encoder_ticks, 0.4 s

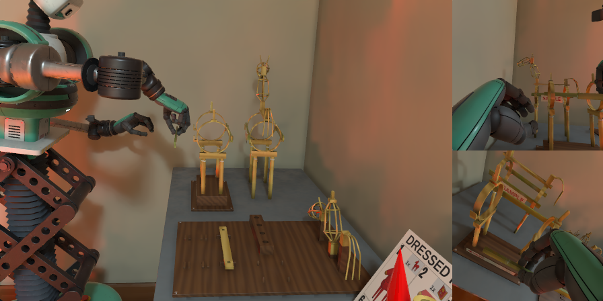R joints 93 23 -93 118 45 -85 100, 437 61 244, 4 14 -99, 100 -1 4, 2, tips 15 35 124, 24 52 124, 7 52 124, -10 41 58, -20 38 54. L joints -51 1 24 131 149 -36 -93, 314 271 196, 79 -50 -35, -57 -38 -73, 13, tips 15 -33 124, 21 -61 125, 4 -61 125, -12 -62 122, -28 -63 109. Torso joints 251. Base. Camera 479 -1209 524, 9 96 -26, 100 -9 4
3110,2315,993,3393,2562,1078,3190,2,15,35,124,24,52,124,7,52,124,-10,41,58,-20,38,54,1463,2057,2316,3538,3747,1641,984,13,15,-33,124,21,-61,125,4,-61,125,-12,-62,122,-28,-63,109,251,0,0,2048

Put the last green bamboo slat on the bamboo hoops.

3140,2151,1050,3140,2649,1094,3086,0,15,40,123,22,49,123,6,51,123,-10,41,58,-20,38,54,1464,2057,2315,3535,3747,1640,984,13,15,-32,124,21,-61,125,4,-61,124,-12,-61,122,-28,-63,109,253,0,0,2048
